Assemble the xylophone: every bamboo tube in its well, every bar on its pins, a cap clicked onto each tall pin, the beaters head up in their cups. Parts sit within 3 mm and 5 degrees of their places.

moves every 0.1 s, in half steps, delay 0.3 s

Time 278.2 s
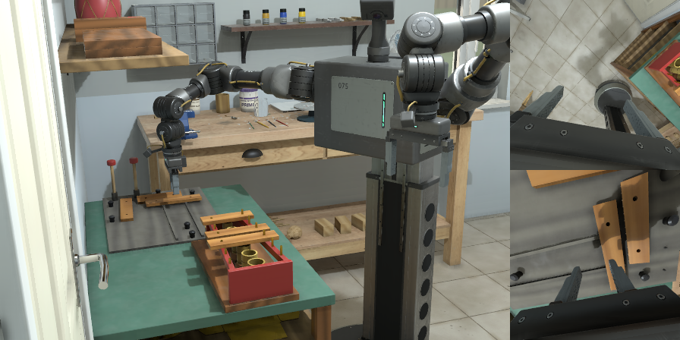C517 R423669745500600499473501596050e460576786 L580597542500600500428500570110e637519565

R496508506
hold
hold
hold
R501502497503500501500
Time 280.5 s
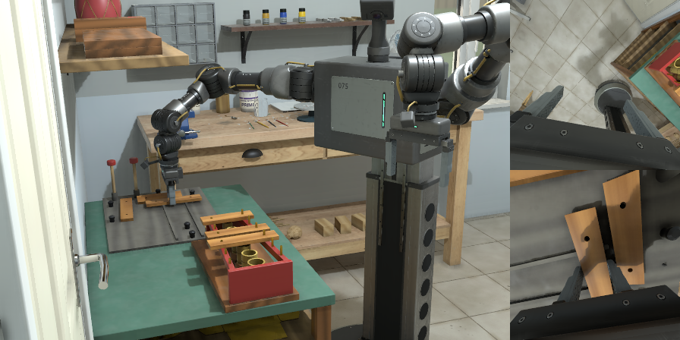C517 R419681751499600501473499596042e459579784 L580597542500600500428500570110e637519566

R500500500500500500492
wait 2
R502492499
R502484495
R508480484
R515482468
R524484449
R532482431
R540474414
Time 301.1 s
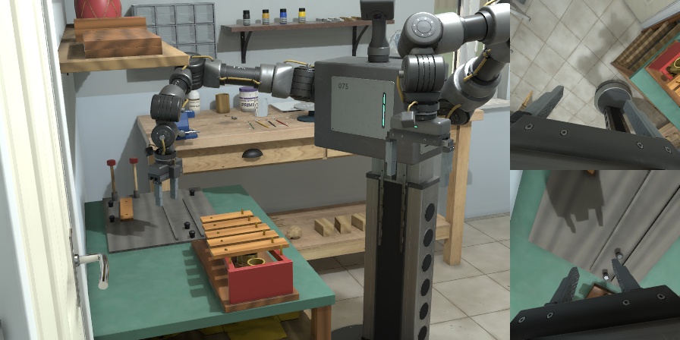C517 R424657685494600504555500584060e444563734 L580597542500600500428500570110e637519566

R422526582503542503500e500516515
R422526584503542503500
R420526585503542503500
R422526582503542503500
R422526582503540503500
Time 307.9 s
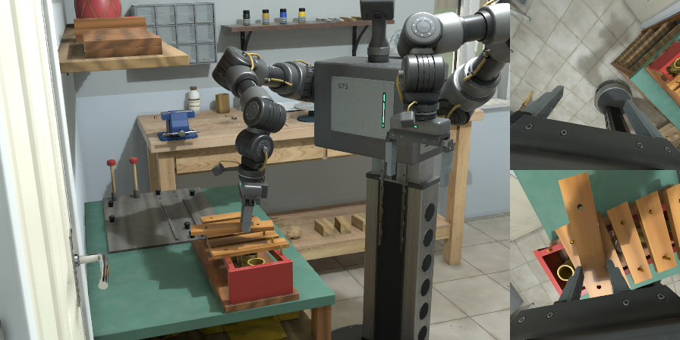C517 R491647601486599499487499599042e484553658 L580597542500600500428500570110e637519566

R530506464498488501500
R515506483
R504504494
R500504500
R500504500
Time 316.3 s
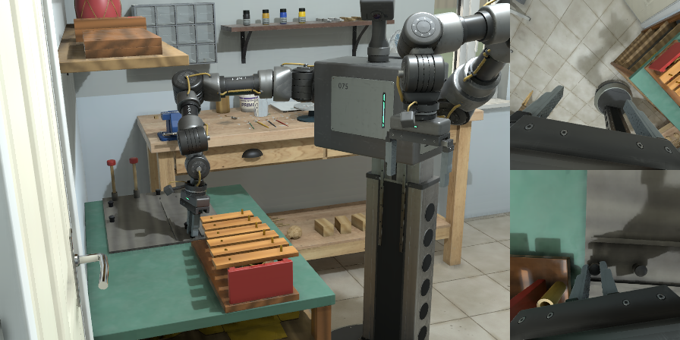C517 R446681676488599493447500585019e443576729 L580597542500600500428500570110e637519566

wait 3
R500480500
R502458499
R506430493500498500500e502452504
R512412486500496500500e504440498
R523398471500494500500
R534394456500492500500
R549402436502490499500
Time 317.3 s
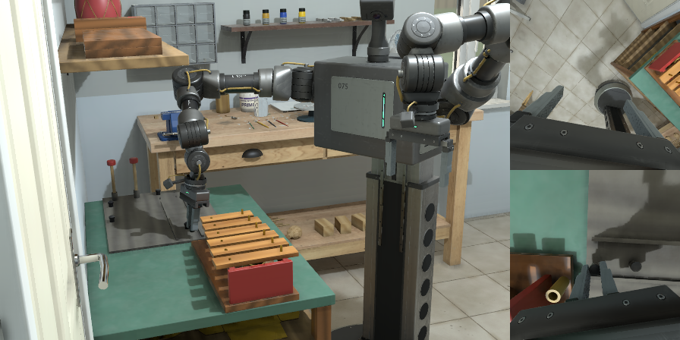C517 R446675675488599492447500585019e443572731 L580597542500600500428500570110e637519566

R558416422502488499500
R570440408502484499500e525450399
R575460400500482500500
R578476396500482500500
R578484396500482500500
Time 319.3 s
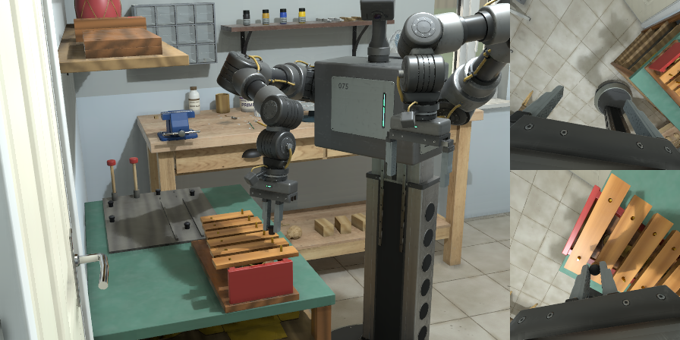C517 R507646594493599489413499549019e489556654 L580597542500600500428500570110e637519566

R503504497
R500502500
hold
hold
R500504500497502499500
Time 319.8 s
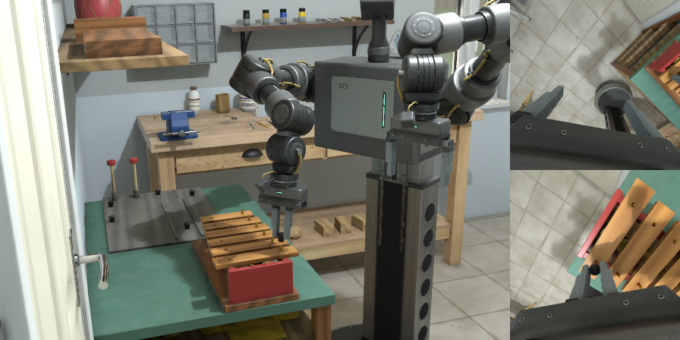C517 R511647588493599489411499546019e496557649 L580597542500600500428500570110e637519566

R500508500
R498516501
R498520501497500499500
R498526501
R501526502
R500524500
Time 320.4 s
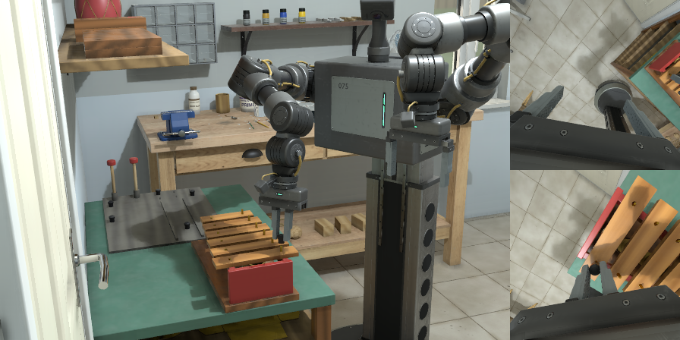C517 R511649588493599488412500547019e495558650 L580597542500600500428500570110e637519566

R500522500
R500516500
hold
hold
R500502500
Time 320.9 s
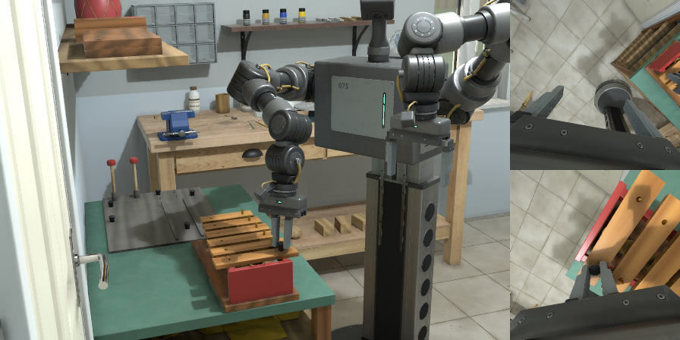C517 R511653588494599487412501547019e494562649 L580597542500600500428500570110e637519566

R500496500
hold
R500496500
hold
hold
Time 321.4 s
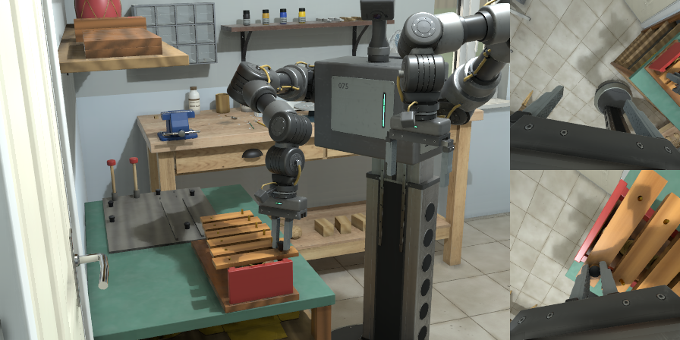C517 R511654588494599487412501547019e494562649 L580597542500600500428500570110e637519565

hold
R501486502
R501472502
R500464500
R500470500
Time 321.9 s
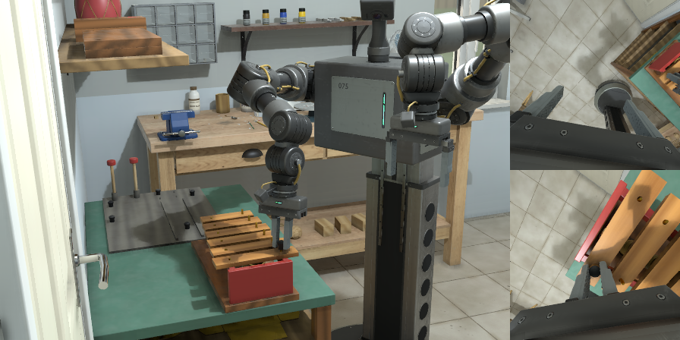C517 R511654588494599487412501547019e494562649 L580597542500600500428500570110e637519566

R500482500
hold
hold
hold
hold
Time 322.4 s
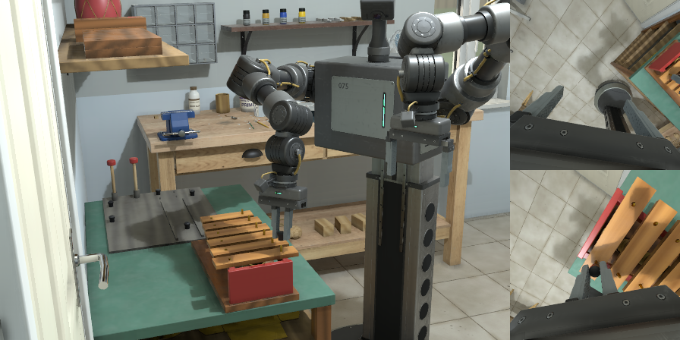C517 R511648588494599487412501547019e494558650 L580597542500600500428500570110e637519566

R497500499503502501500
R496504495
R496512495503502501500
R497522499
R500528500
R501530502
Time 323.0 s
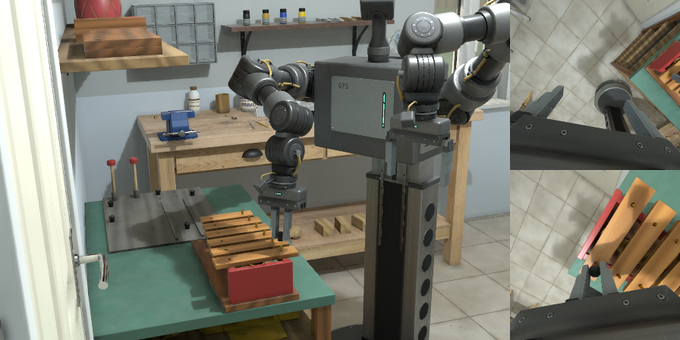C517 R511648587493599488412500548019e495558650 L580597542500600500428500570110e637519566

R500528500
R501528502
R501524502
hold
hold
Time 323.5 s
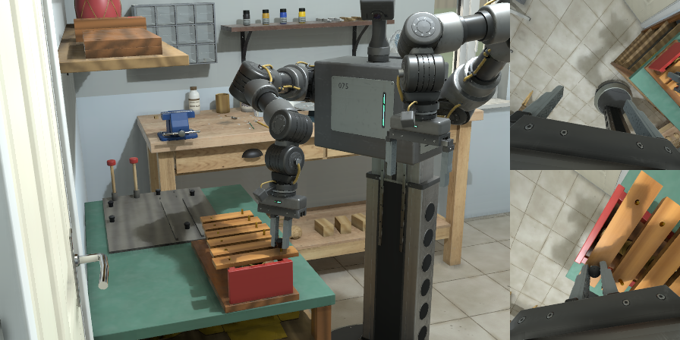C517 R510653587493599488412499548019e496562649 L580597542500600500428500570110e637519566

hold
R500504504
R502502506
R503498507
R504496509502500499511
hold
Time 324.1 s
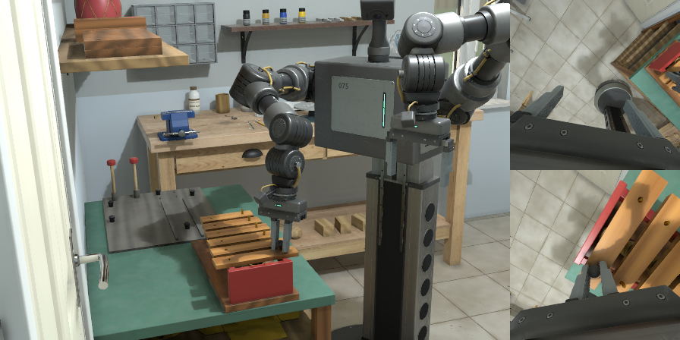C517 R511655587493599488412499548019e496563648 L580597542500600500428500570110e637519565

hold
hold
hold
R499498498504500498500
R500496500507500495500
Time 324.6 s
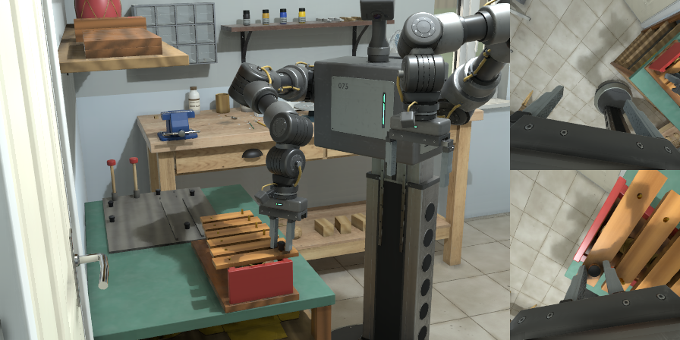C517 R511655588493599489412499548030e495563649 L580597542500600500428500570110e637519566

R500496500508500494500
R500496500508500494500
R500496500511500495500
R500494500511500495500
R500494500509500496500
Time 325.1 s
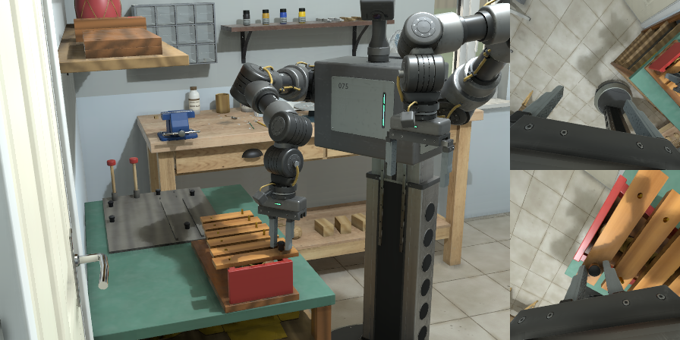C517 R511654588495600492412500548030e496563648 L580597542500600500428500570110e637519566

R500496500507500495500
R500498500
hold
hold
hold
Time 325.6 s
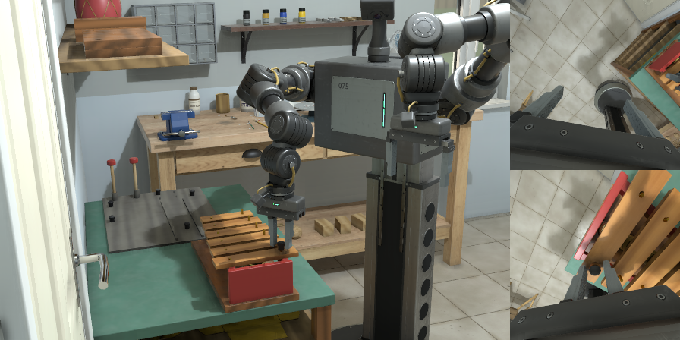C517 R511653588500600500412500548030e501563646 L580597542500600500428500570110e637519566

hold
R500500500502500499470
hold
hold
hold
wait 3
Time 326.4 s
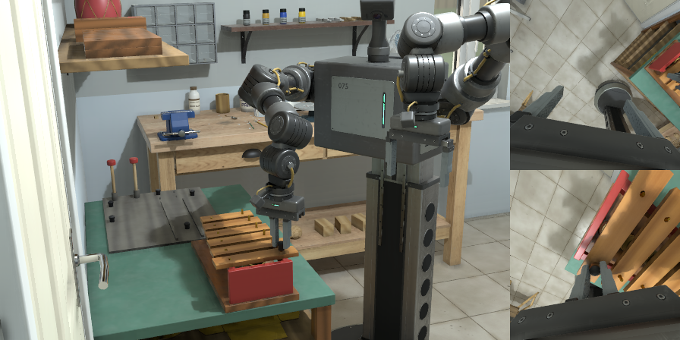C517 R511653588500600501412500548019e502564645 L580597542500600500428500570110e637519566

R501508502
R501516502
R501518502
hold
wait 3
R500502500
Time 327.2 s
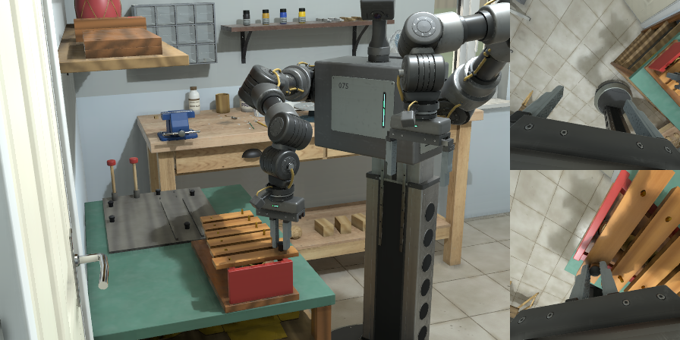C517 R511654588500600500412500548019e502564645 L580597542500600500428500570110e637519565

R500496500
R500494500
hold
hold
R500494500498500501512
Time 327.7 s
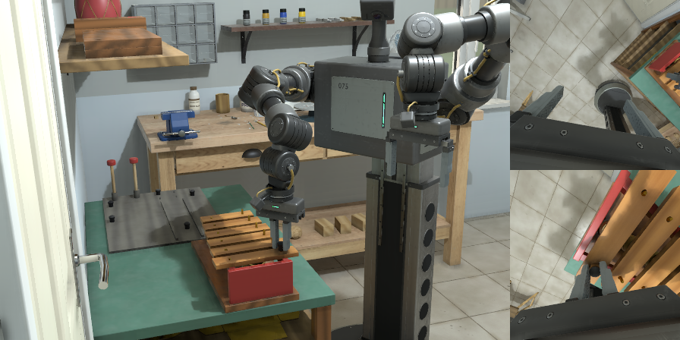C517 R511654588500600501412500548019e502565645 L580597542500600500428500570110e637519566

hold
hold
hold
hold
hold
R501488502
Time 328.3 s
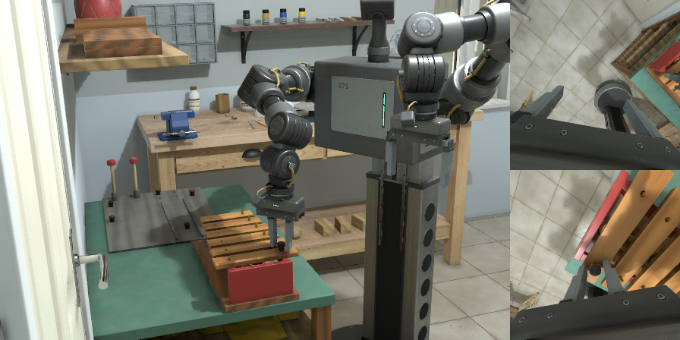C517 R511654588500600500412500548031e501564646 L580597542500600500428500570110e637519566

R499476503
R494468511500502500500
R486470523500504500514
R471472545500506500500
R455474564500508500500
R442480585502512499500
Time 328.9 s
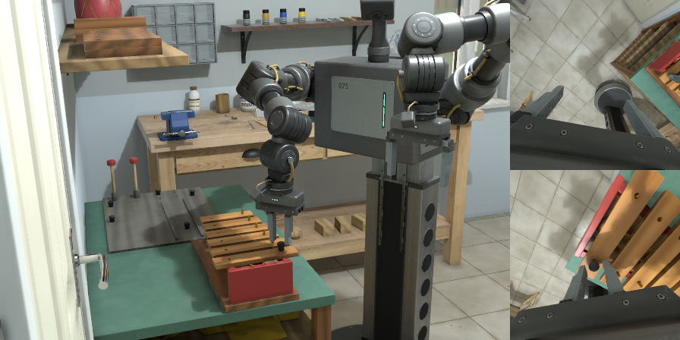C517 R511650589500600500412500548031e501561646 L580597542500600500428500570110e637519566

R434484597502514499500e400472576
R431486600500514500500
R430490603500514500500
R432494602502514499500
R430496603502514499500
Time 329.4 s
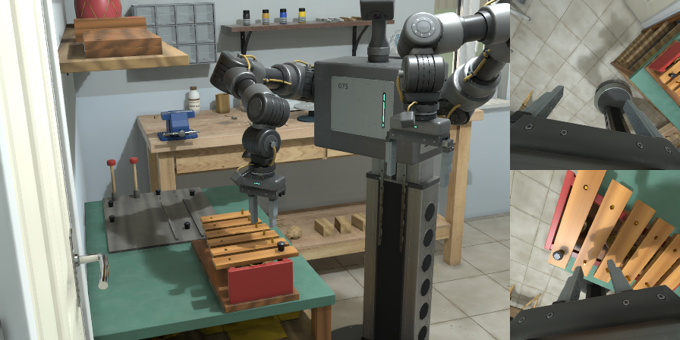C517 R499644606500600500417500556045e482555658 L580597542500600500428500570110e637519566

R430500603500514500500
R428504603500514500500
R431508604502514499500e442498600
R430510603502514499500
R430516603500514500500
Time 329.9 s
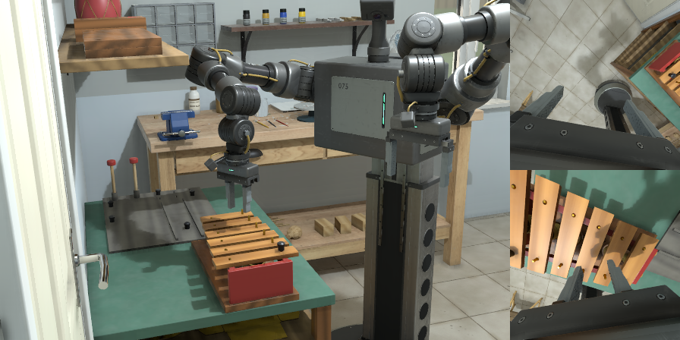C517 R483643630500600500424500565045e462553680 L580597542500600500428500570110e637519566

R430520603500514500500
R430526603500514500500
R430532603500514500500
R430538603500514500500e477522607
R430542603501514502500e483526605
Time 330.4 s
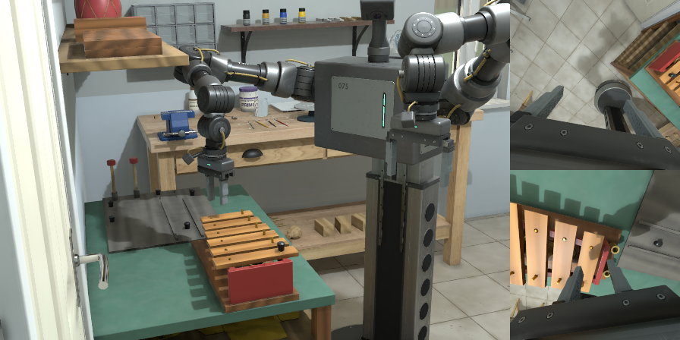C517 R467647654500600500432500573045e450554705 L580597542500600500428500570110e637519566

R431544600501514502500e488528602
R432546602501514502500
R435554594500512500500
R443560582500512500500
R459564558
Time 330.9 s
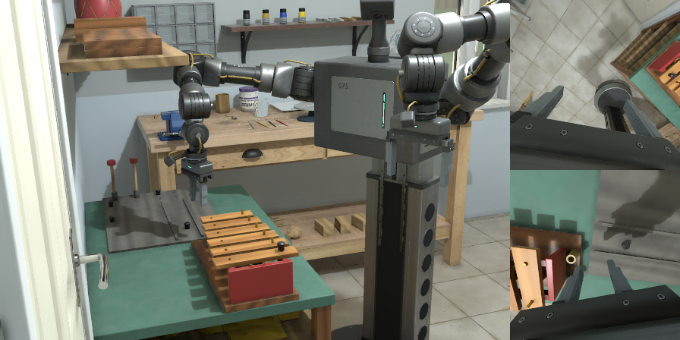C517 R452655676500600500439500580045e445561731 L580597542500600500428500570110e637519566

R475560539501506502500
R488548518
R494530507
R500514500500500500500
hold
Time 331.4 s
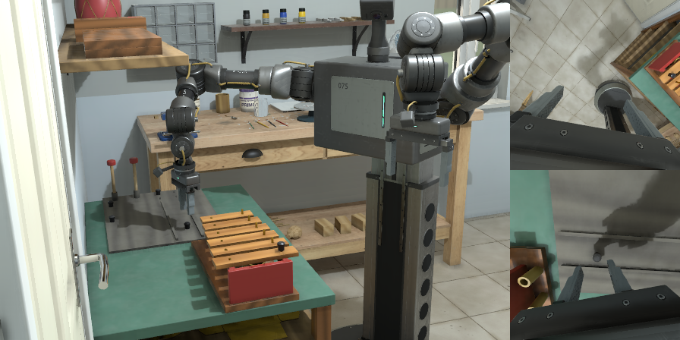C517 R440670694500600500446500584045e445570746 L580597542500600500428500570110e637519566

hold
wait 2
R497508499
R497518499499500498500
R498528501
R500534500
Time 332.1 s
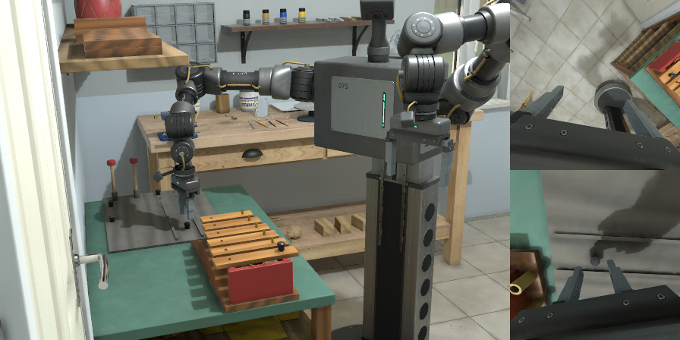C517 R440673694500600500447500585045e444572746 L580597542500600500428500570110e637519566

R500534500
R502530499
hold
R501506502
hold
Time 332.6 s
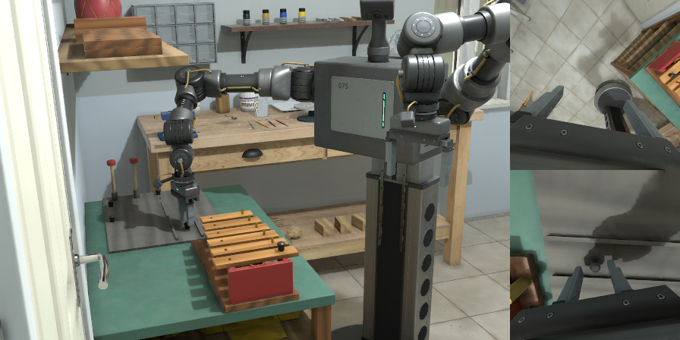C517 R440679694500600500447500585045e444576744 L580597542500600500428500570110e637519566

R500500500500500500460
R500500500500500500460
R500500500500500500460
R500500500500500500462
hold
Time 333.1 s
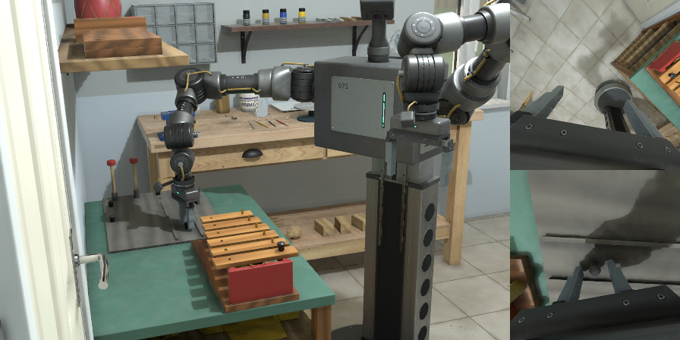C517 R440681694500600500446500584045e444577744 L580597542500600500428500570110e637519566

hold
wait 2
R500480500
R502458499
R507434491
R516424480
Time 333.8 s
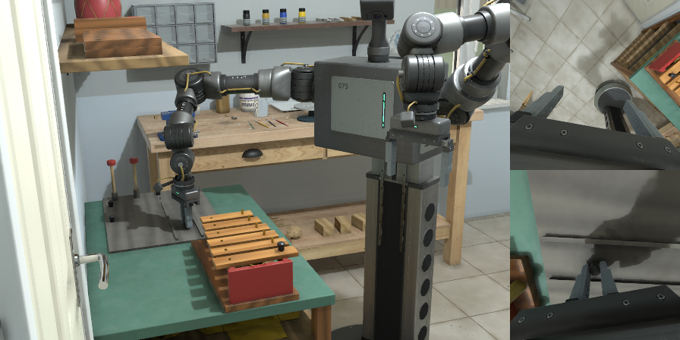C517 R440681694500600500446500584018e444577744 L580597542500600500428500570110e637519566

R531418459
R546418438
R560428419e499456425
R568440407e501458409
R570448404e506462400
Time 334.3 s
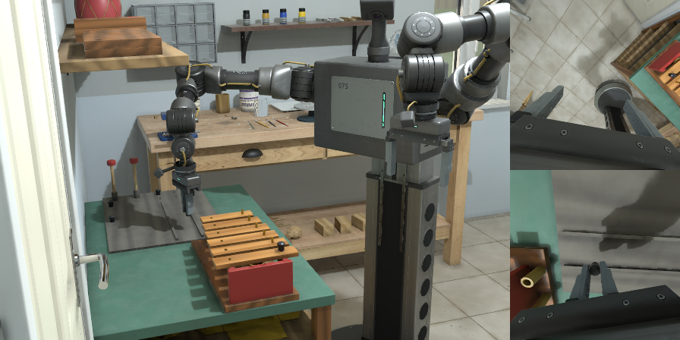C517 R442667690500600499447501585018e444570745 L580597542500600500428500570110e637519566

R572450401e512464398
R572450401e520456392
R574454402e531444387
R572460403
R572470403
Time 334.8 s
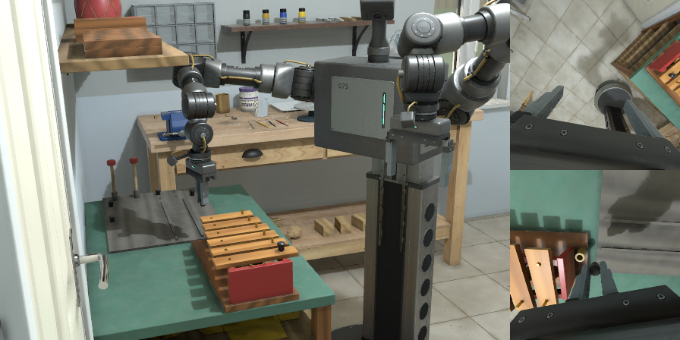C517 R456654672500600500446500584018e445561724 L580597542500600500428500570110e637519566

R572478401
R572488403
R572494401
R572498403500502500500e558498400
R570502404e565500402
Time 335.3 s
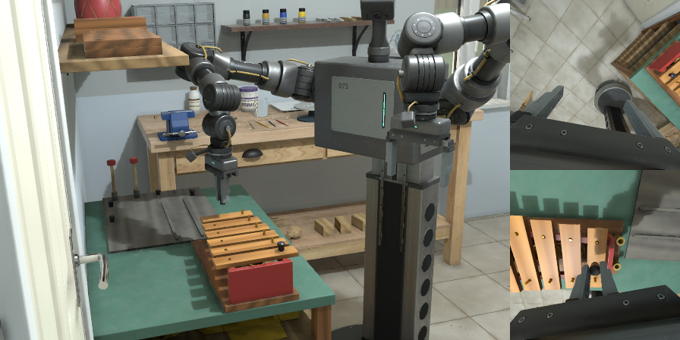C517 R472644648500600500446500584018e453552699 L580597542500600500428500570110e637519566

R572506401
R572508401
R570510404
R565510410
R557512422
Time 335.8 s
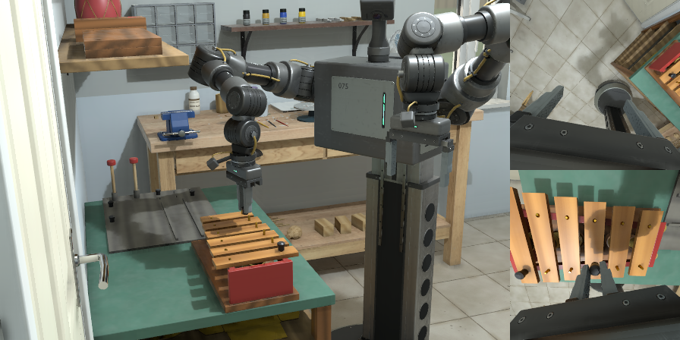C517 R489644625500600501447500585018e467552675 L580597542500600500428500570110e637519566

R542512444
R527510465
R513508484
R504506494
R500504500
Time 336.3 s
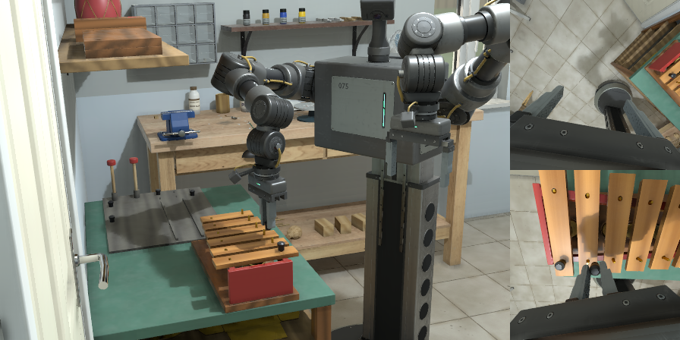C517 R505646603500600501447499585018e484557657 L580597542500600500428500570110e637519566

hold
hold
R500500500
hold
R500502500
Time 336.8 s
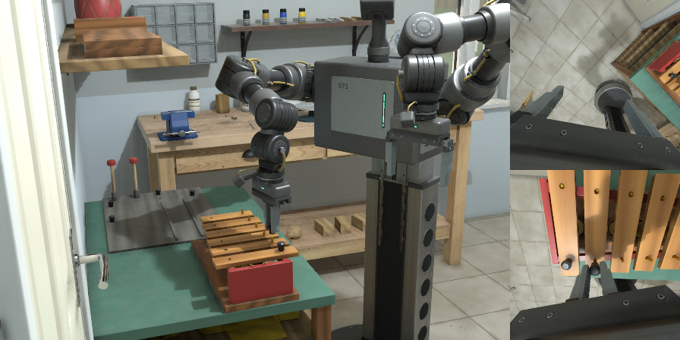C517 R506648601500600500447500585018e486558655 L580597542500600500428500570110e637519566

R499506503
R499512503
R498518501
R500522500
R500524500
R500524500
R500524500
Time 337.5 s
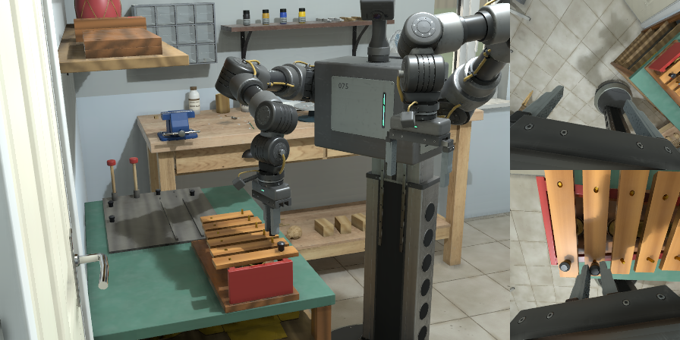C517 R506650601500600500447500585018e486559655 L580597542500600500428500570110e637519566

R500518500
R498516501
hold
hold
hold
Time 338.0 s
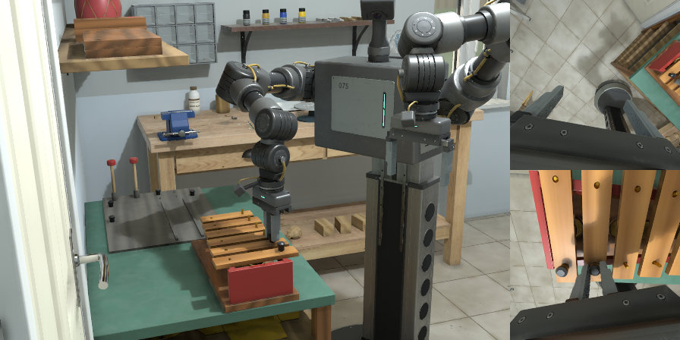C517 R506654601500600500447500585019e486562654 L580597542500600500428500570110e637519565

R500504500
R500496500
hold
R500494500
hold
hold
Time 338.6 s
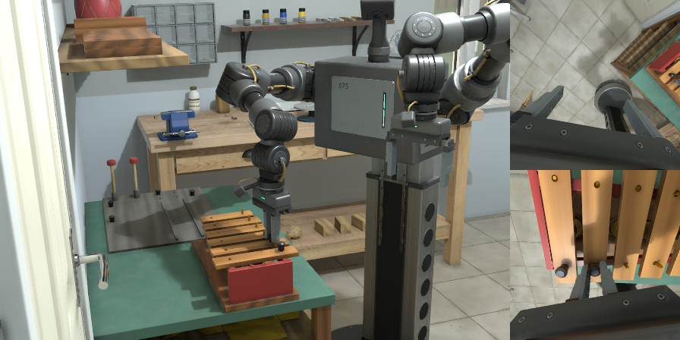C517 R506654601500600500447500585019e486562654 L580597542500600500428500570110e637519565

R500494500500498500512
hold
hold
hold
hold
hold
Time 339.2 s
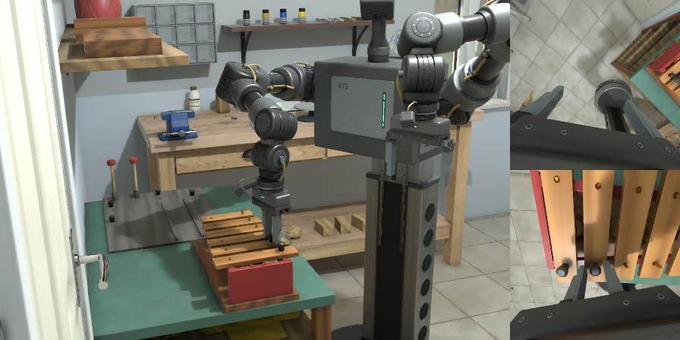C517 R506654601500600500446500584030e486562654 L580597542500600500428500570110e637519566

R498492501
R499480503
R490470508501502502500
R482468518499502503514
R460470534499502503500e463468535
R440476549497502503500e445468551
R421482565497504503500
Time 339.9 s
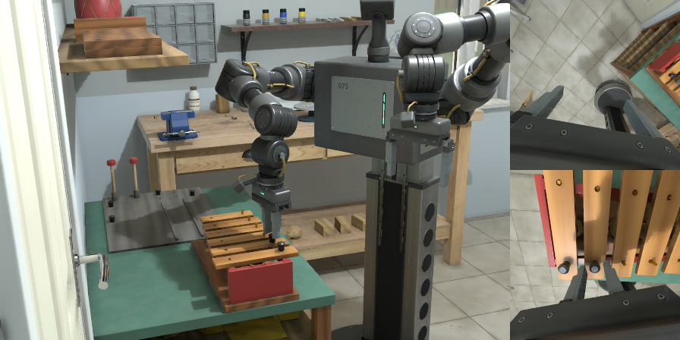C517 R506651601500600500447500585030e485560655 L580597542500600500428500570110e637519566

R411488574496506506500
R407492578496506506500
R405498578496506506500
R405502578498506505500
R406506580499506507500
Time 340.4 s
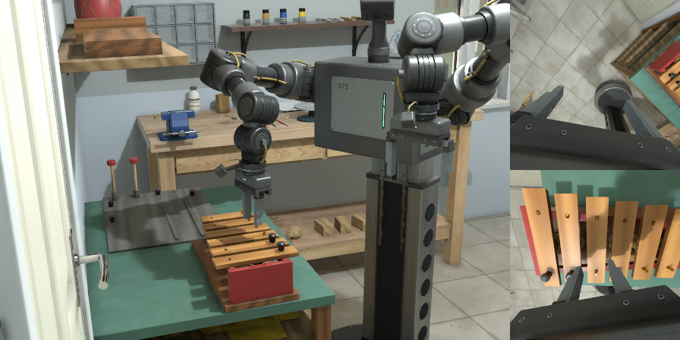C517 R492645613497600498449500586044e473554667 L580597542500600500428500570110e637519566

R406508580499504507500e447498587
R407510578496504506500e452498589
R405512578496506506500
R405516578496506506500
R406518580497506508500
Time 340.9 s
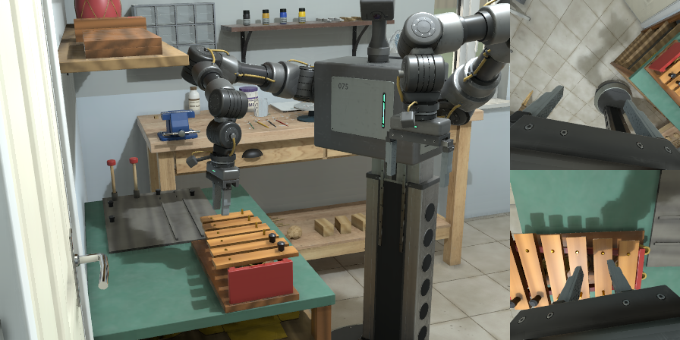C517 R470646632491600496453500588044e458553688 L580597542500600500428500570110e637519566

R406520580497506508500
R405520578497506508500e475514586
R405522578499506507500e480516582
R407524578499504507500e484518580
R405526578497504508500e484536587
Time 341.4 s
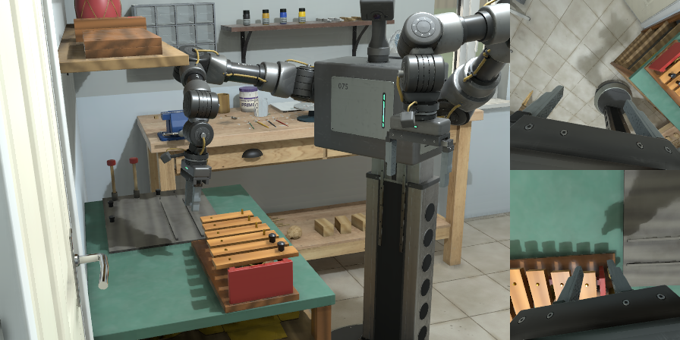C517 R448649650486599493457500590044e448555710 L580597542500600500428500570110e637519566

R407526578496504506500e488538585
R404526581497506508500
R406526580497506508500
R405528578497506508500
R407528578497506508500e501536560
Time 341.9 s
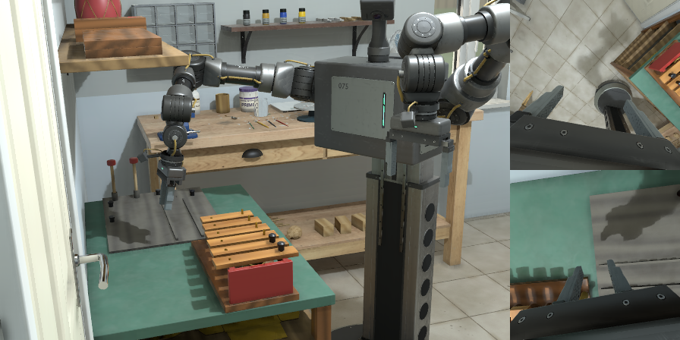C517 R426655669481598492460500592044e445562730 L580597542500600500428500570110e637519566

R405526578497506508500e503534553
R404526581497506508500
R404526581497506508500
R406526580497506508500
R407524578497504508500
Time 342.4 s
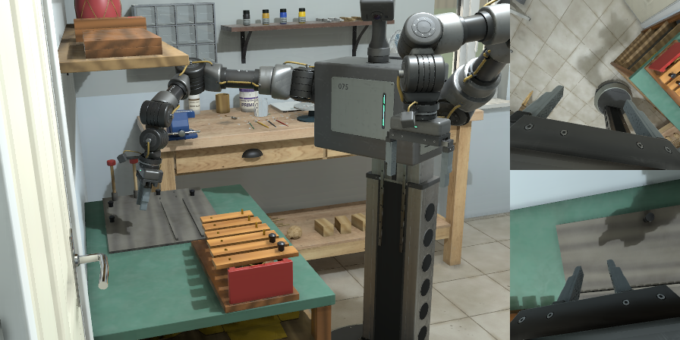C517 R404662687475596490465500594044e444569744 L580597542500600500428500570110e637520566

R414522570499504507500
R426522561499504507500
R446518542498504505500
R465516530
R484512513
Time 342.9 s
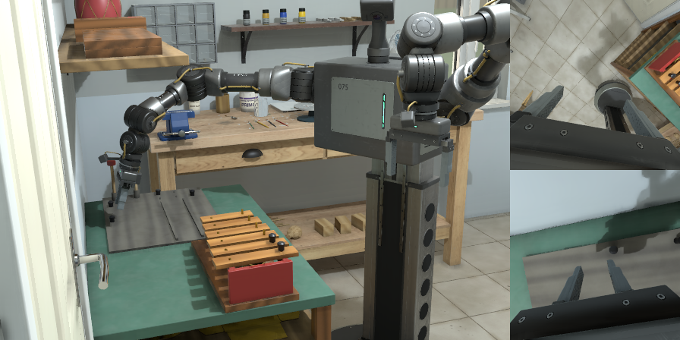C517 R382668706470595489468500595044e445575750 L580597542500600500428500570110e637520566

R493510505
R499506498501500502500
hold
hold
hold
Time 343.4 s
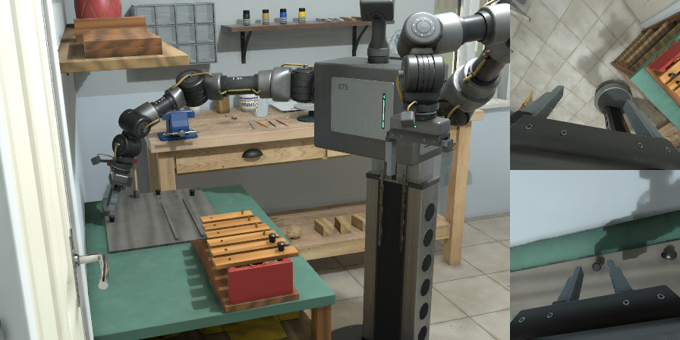C517 R374671713467594489470501595044e445579749 L580597542500600500428500570110e637520566

R503508501
R503518501502502499500
R503530501
R500534500
R501536502
